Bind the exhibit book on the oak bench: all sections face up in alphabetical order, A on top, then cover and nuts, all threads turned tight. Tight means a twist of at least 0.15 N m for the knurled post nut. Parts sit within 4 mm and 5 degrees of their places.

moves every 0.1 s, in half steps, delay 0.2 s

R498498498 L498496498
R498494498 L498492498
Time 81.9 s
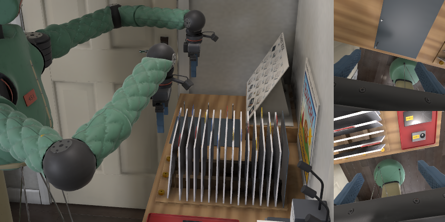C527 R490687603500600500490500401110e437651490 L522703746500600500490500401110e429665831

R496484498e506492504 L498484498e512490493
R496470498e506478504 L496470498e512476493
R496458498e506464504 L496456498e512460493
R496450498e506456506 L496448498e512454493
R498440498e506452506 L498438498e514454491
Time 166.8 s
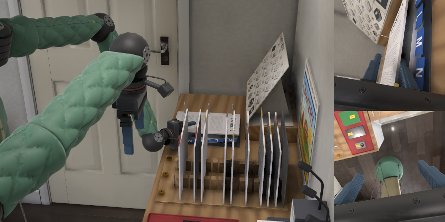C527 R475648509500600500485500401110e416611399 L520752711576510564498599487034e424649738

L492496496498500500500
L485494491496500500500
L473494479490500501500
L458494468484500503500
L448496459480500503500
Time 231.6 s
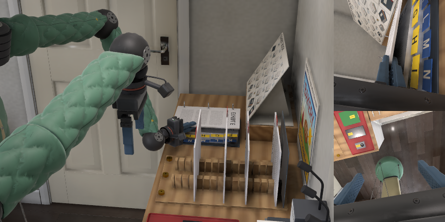C527 R475648509500600500485500401110e416611399 L520748711576506565499600492004e428645736

hold
hold
hold
L498496498500500500514
hold
Le504510496
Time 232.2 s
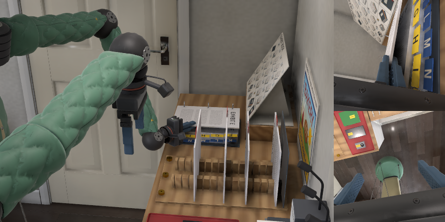C527 R475648509500600500485500401110e416611399 L520748711576506565499600492004e428645736

hold
hold
Le502514496
L496498496498500500500
L487496491496500500500e488516505
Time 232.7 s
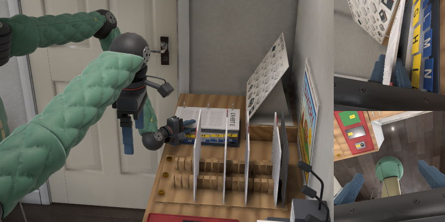C527 R475648509500600500485500401110e416611399 L520748711576507565499600491019e427646737

L475494479492500500500e480518509
L460494468486500501500
L450494459480500503500
L441494451476500503500
L441494453476500503500
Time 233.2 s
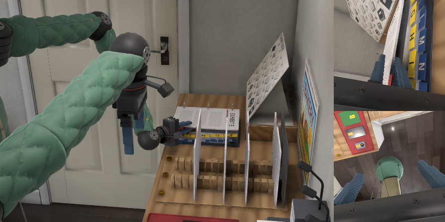C527 R475648509500600500485500401110e416611399 L515748707575512565498599484018e421648740

L445488455474502503500
L454472462470500504500
L463450474466498504500
L477430477462496506500
L489414475458490504500e457454524
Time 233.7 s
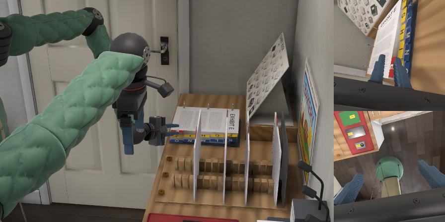C527 R475648509500600500485500401110e416611399 L501745696575530560494592461018e413646745

L500410464456480502500e484464509
L509414449458466500500
L515424439460456500497
L518430431464452498500
L516434429466450494500
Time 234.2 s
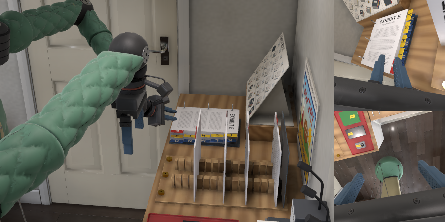C527 R475647509500600500485500401110e416611399 L500724687563553556503571430018e404636751

L516432427467446490500
L516432429469446488500
L516432425471446486500e585496451
L516436425473448483500
L520442425475448479500
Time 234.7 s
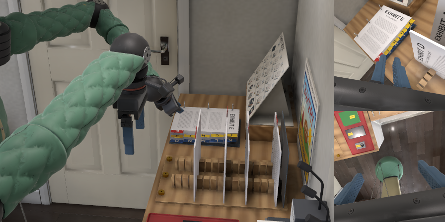C527 R475648509500600500485500401110e416611399 L505708670541568562542546422015e420636743

L520450425475448477500
L520462425477448475500
L518478427480448473500e573512438
L520492423484444473500e584488427
L522504419489446477500e593466413
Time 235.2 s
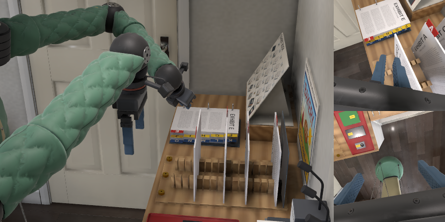C527 R475648509500600500485500401110e416611399 L510696651526575561580518443015e437637731

L523512411493450482500e597456403
L521516415497458488500e591456399
L516514431500470492500e573462410
L509510453500482496500e547476439
L503502478e526488465
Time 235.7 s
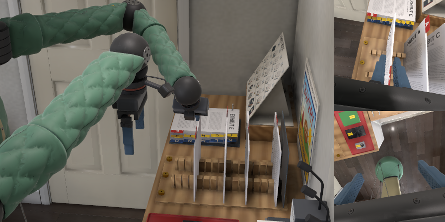C527 R475648509500600500485500401110e416611399 L516699630511576564598501482015e458629710

L498500496498498500500
hold
hold
hold
hold
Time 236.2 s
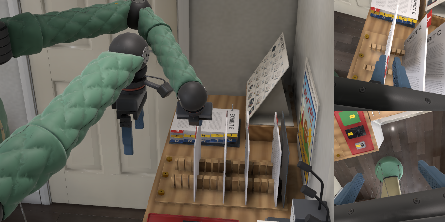C527 R475647509500600500485500401110e416611399 L517700626509576564599500487015e463625703

L500500498
hold
hold
L498496500
hold
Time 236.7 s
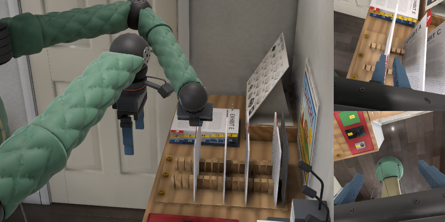C527 R475648509500600500485500401110e416611399 L518701626509576564599500487015e464626703

hold
L498504500
L498514500e513498481
L498532500e517490477
L498548500e519498475
L496556502
L496552502
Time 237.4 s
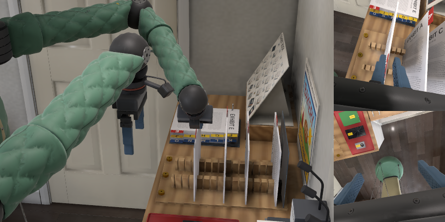C527 R475648509500600500485500401110e416611399 L518704626509576564599500487015e464624702

L498536500
L496522500
L496508500
hold
L498496500500500500485
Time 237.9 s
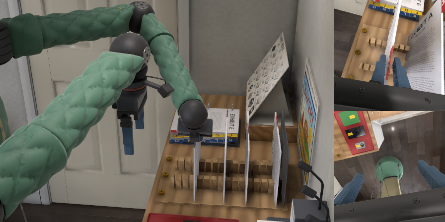C527 R475648509500600500485500401110e416611399 L518716626509576564599500487015e466628700

hold
hold
hold
L498498498
hold
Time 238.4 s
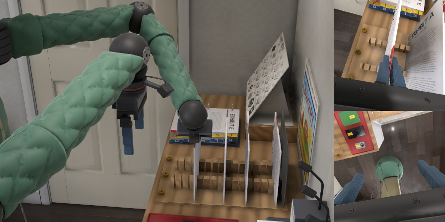C527 R475648509500600500485500401110e416611399 L518716626508576564599500487004e466629700

hold
L498480500
L498458500e504482496
L498422500e500466502
L496394504e496456504
L499370518e487446517
L500372534e477448527
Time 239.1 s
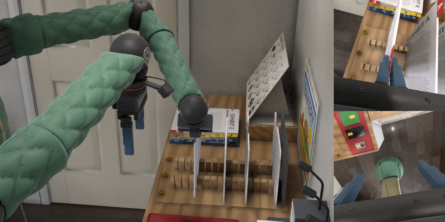C527 R475648509500600500485500401110e416611399 L518709626508577564599500487004e465625701

L505364554e468444536
L506370568e462452540
L508366578e454452547
L506374576500502500500e454446541
L504390580502510504500e452454541
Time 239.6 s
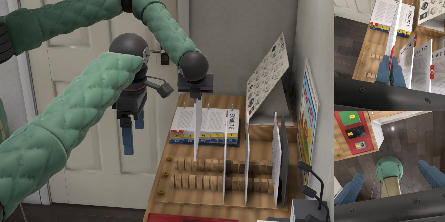C527 R475648509500600500485500401110e416611399 L519676637509577564599500487004e456610712

L500418576505520510500e456468536
L496454576507532520500e458466530
L494480576510540528500e457456526
L492500573514544533500e465460518
L492508569518544535500e475482515
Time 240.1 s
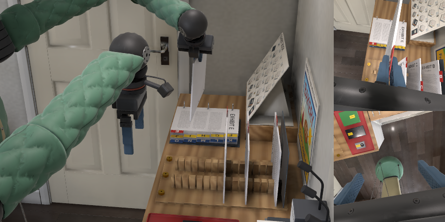C527 R475648509500600500485500401110e416611399 L520654657512576563596508473004e441599725

L490516571522544537500e479498515
L490518567524542535500
L490524569528542533500
L492526567530542528500e483526519
L492536569532542528500e481526519
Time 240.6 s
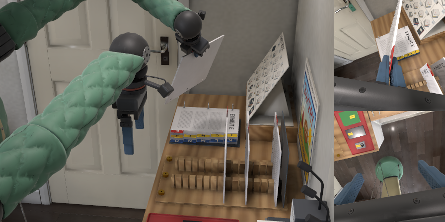C527 R475648509500600500485500401110e416611399 L519657676515570570572541444004e430595733

L494544568533542526500e479522519
L496556568535542524500e479540521
L496572566537542522500e473562528
L496592566539540518500
L497606562539540514500
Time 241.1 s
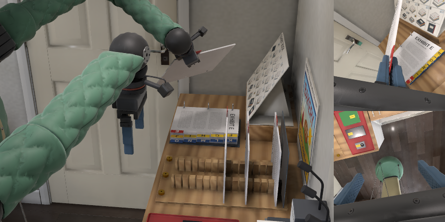C527 R475648509500600500485500401110e416611399 L518668694529553579535571439004e420603741

L497620556541542512500e502536502
L499628546541542510500e518530493
L500632530542540506500e543528480
L501630516540538502500
L502630504538534500500
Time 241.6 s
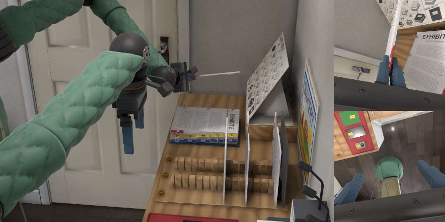C527 R475647509500600500485500401110e416611399 L519696709554530579506592461004e414615746

Re508504506 L502630500536528498500e587562449
L502620496532518498500
L498608496526510499500
L498576494516504497500
L496546496508502498500e534546470
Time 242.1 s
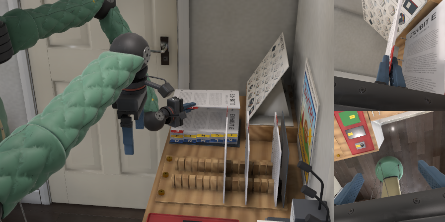C527 R475648509500600500485500401110e416611399 L520730712574506567499600492004e429628737

L496516496e515528485
hold
L498494498502500498500
hold
hold
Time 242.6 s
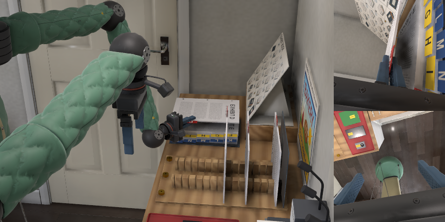C527 R475647509500600500485500401110e416611399 L520742711575501566500600499004e435636732

hold
L498494498504500498500
L496492498
hold
hold
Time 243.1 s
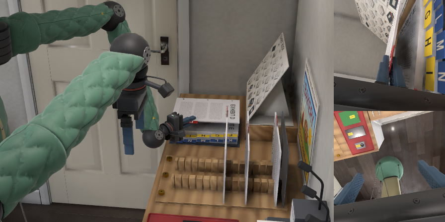C527 R475648509500600500485500401110e416611399 L520742711575500566500600500004e436636732

L498494500
hold
hold
Le502510498
L498494498e496514502
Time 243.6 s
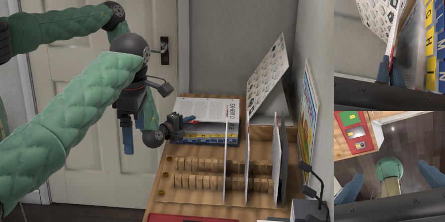C527 R475648509500600500485500401110e416611399 L520741711575500566500600500004e436636732

L498496498500502498500e492516504
L498498498e492516504
L500502498500502500500e494520502
L500508498498502500500e496522500
L498516498494502500500e498524498
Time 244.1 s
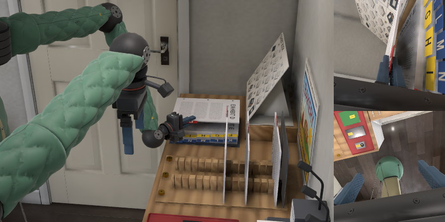C527 R475648509500600500485500401110e416611399 L520742711576500565500600499004e433638734

L498520498492500500500e502520496
L498516498492500498500e498522498
L498508500496500498500e498520498
L498502500498500500500e504510496
hold
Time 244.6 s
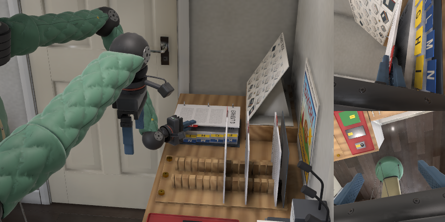C527 R475648509500600500485500401110e416611399 L520747711576506565499600492004e430643736

L498494498502500498500
hold
hold
L498494500500500500510
Le504510496
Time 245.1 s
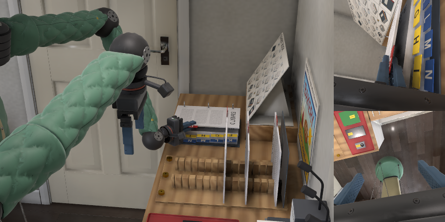C527 R475648509500600500485500401110e416611399 L520748711576506565499600491004e429644736

hold
L496498498
Le506512494
L498498498
L496496498e496514500
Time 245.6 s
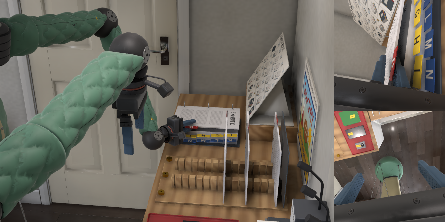C527 R475648509500600500485500401110e416611399 L520748711576507565499600491015e428644737

L489494491496500500500e492514502
L477494483492500500500e482514509
L464494472486500503500e473518514
L450496463482500503500e463522518
L443494455478500503500
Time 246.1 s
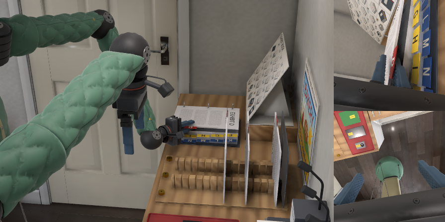C527 R475648509500600500485500401110e416611399 L518747709576509564498599488014e424646739

L443494455478500503500
L445490455478502503500
L452484461476500503500
L460466468470500504500
L475444475466498504500
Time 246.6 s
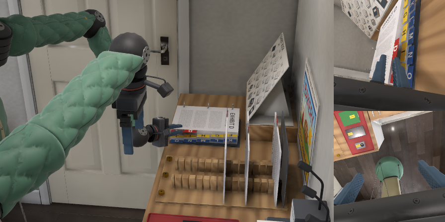C527 R475648509500600500485500401110e416611399 L504746699576524561495595469014e415647744

L489424479462494504500
L504414472458488504500
L524416459458476504500e508470502
L539420446460466502500
L554428433464458498500
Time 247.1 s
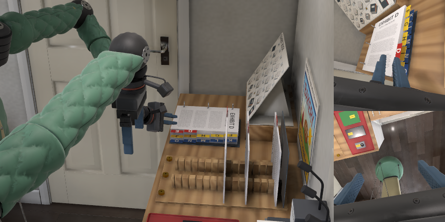C527 R475647509500600500485500401110e416611399 L501731692570546554495579440014e402639751

L558434429466452496500
L560438427468450494500
L558436425469448492500e611492436
L556436427471450490500e605488434
L558432423471450486500
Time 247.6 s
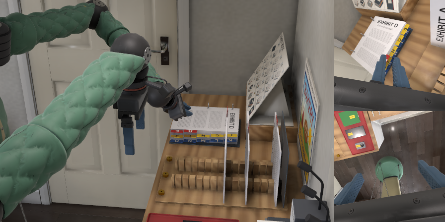C527 R475648509500600500485500401110e416611399 L515715675549563560524557421014e419638743

L558438423473450483500
L560444425475450481500
L562452424477452477500
L562462422479450475500e585514415
L560476425481450475500e579520413
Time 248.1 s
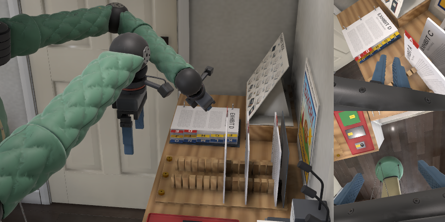C527 R475648509500600500485500401110e416611399 L531700656531573561565531430014e441637727

L562486424485450475500e579526406
L564500422489450477500e582510395
L565508416491452480500e590480381
L567512414495456484500e589454371
L566514418497464490500e579456369
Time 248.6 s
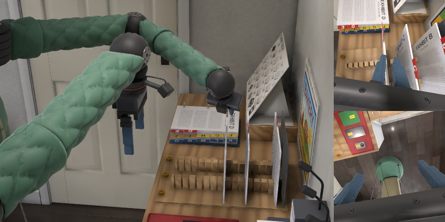C527 R475648509500600500485500401110e416611399 L548697636518576562593506464014e460640706

L553508437500478494500e560482389
L534504458500488496500e536502424
L511504483
hold
hold
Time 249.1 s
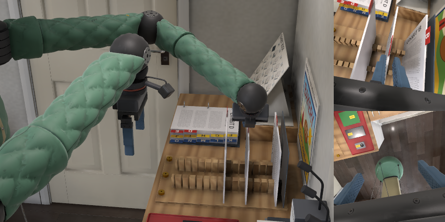C527 R475648508500600500485500401110e416610399 L561700620508576564599500487014e475632682

hold
hold
hold
L498500500
hold
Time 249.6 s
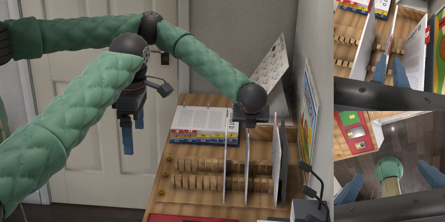C527 R475648509500600500485500401110e416611399 L561700620509576564599500487014e476632681

hold
hold
L498508502
L498520502
L498540502
L498552502
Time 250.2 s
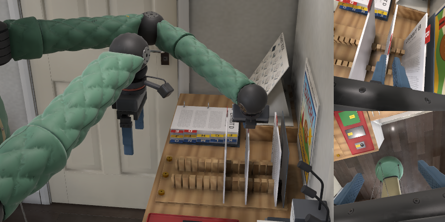C527 R475648509500600500485500401110e416611399 L561701620509576564599499487014e476633681

L496554502e510532471
L496546500e509526473
L496530500
L496516500
hold
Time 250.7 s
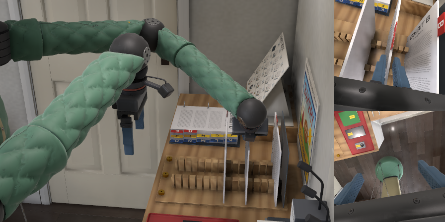C527 R475648509500600500485500401110e416611399 L561714620509576564599500487014e476638679

hold
L498496502500500500486
hold
hold
hold
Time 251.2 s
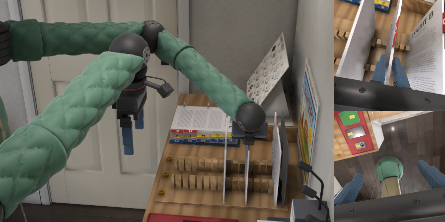C527 R475648509500600500485500401110e416611399 L561716620509576564599500487014e476640679

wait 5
L496496502
hold
hold
hold
L498478500
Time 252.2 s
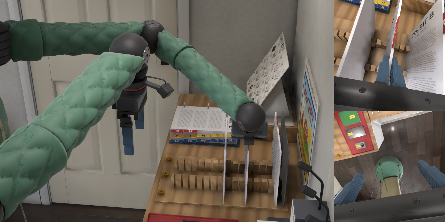C527 R475648509500600500485500401110e416611399 L561716621509576564599500487004e476640679

L498456500
L498420502e506468494
L496394504e506458496
L499372518e502448504
L502368534e497446512
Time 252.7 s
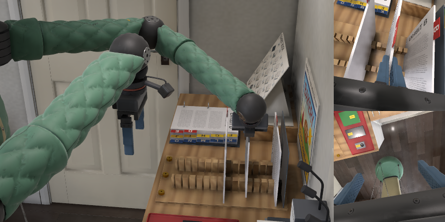C527 R475648509500600500485500401110e416611399 L561706621509576564599500487004e476636681

L505366556500498500500e489442523
L506366568e485444527
L506368580500500500500e482448531
L504372580502504502500e478446531
L490396581502512506500e474446535
